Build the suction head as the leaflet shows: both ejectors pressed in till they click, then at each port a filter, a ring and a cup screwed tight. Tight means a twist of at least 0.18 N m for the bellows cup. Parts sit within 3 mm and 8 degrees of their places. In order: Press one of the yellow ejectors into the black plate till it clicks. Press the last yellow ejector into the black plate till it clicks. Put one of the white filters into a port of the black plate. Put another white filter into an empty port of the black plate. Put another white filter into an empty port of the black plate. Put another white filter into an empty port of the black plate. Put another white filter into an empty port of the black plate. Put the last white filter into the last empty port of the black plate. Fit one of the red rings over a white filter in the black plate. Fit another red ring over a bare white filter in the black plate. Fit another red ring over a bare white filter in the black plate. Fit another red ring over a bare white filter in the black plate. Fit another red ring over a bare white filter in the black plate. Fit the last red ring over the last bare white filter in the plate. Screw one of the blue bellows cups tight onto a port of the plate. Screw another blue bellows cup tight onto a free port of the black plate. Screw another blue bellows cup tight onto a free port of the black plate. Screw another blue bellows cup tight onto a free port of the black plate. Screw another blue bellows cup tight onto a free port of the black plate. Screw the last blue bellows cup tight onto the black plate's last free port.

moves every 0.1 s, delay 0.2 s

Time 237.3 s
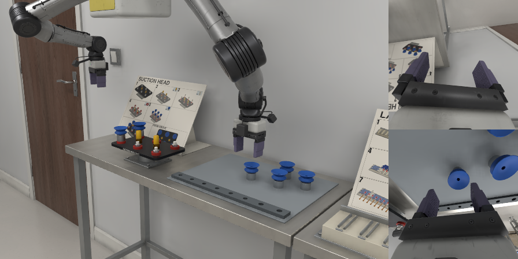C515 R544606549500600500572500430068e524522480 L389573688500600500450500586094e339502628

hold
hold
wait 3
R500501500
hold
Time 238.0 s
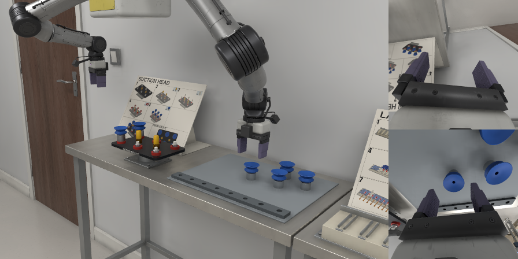C515 R546607548500600500574500433068e526521480 L389573688500600500450500586094e339502628

hold
hold
R500510499
R500520499
R499525499
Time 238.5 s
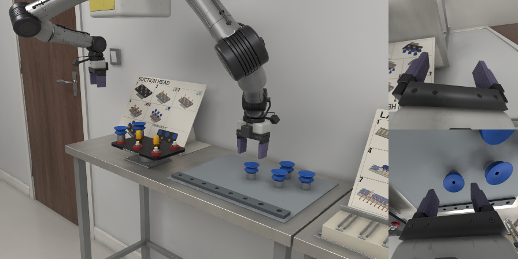C515 R546607548500600500574500433068e525521480 L389573688500600500450500586094e339502628

R499524500
R500521499
R500516500500500500460
R500509500500500500460
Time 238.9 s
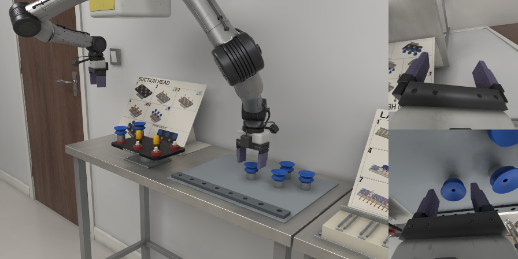C515 R546616548500600500574500433068e524525483 L389573688500600500450500586094e339502628

R500505500500500500460
R500502500500500499460
R500501500500500499460
R500500500500500500490
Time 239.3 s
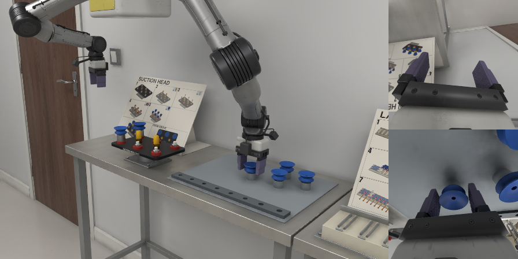C515 R546621548500600500574500433054e523528485 L389573688500600500450500586094e339502628

R500500500500500501490
R500500500500500500490
hold
hold
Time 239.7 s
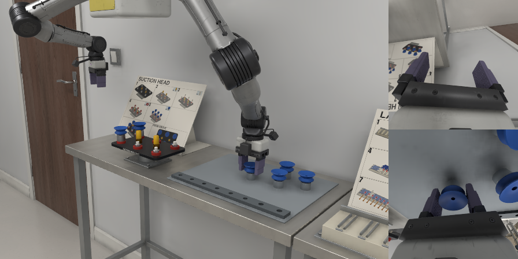C515 R546621548500600500574500433050e523528485 L389573688500600500450500586094e339502628

hold
R496490502500496500500
R490480506500489500500
R479479513500474500500
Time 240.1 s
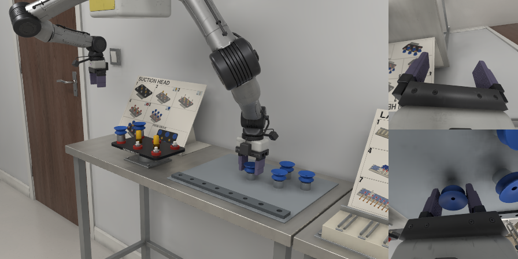C515 R546621548500600500574500433050e522528485 L389573688500600500450500586094e339502628

R468484521500461500500
R461487525500455500500
R460488525499454501500
R461488524499453501500
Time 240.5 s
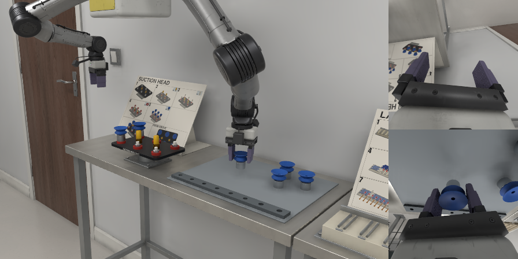C515 R535613555501600500595499470050e525525484 L389573688500600500450500586094e339502628

R460488525500453500500
R460488525500454500500e509508521
R460488525500454500500e510509525
R461487525500453501500
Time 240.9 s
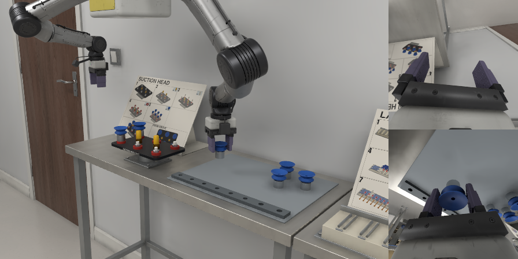C515 R519608565501600500593499537050e527528490 L389573688500600500450500586094e339502628

R460487524500453501500
R461488525500453500500
R461488525500453500500
R460488525500454500500
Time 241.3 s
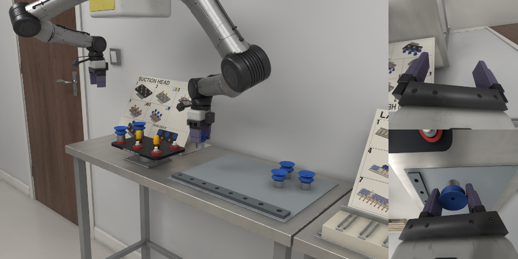C515 R502602576500600500548500588050e531532502 L389573688500600500450500586094e339502628

R460488524500454500500
R460487525499453500500
R461487525499453500500
R461488525500454501500
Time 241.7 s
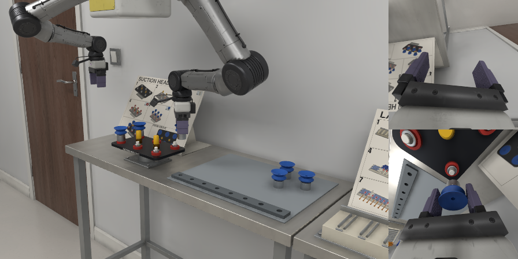C515 R486597587501600500481500598050e533537519 L389573688500600500450500586094e339502628

R461489524500454501500
R466495521499457500500
R472502517499464500500
R482511511500479501500
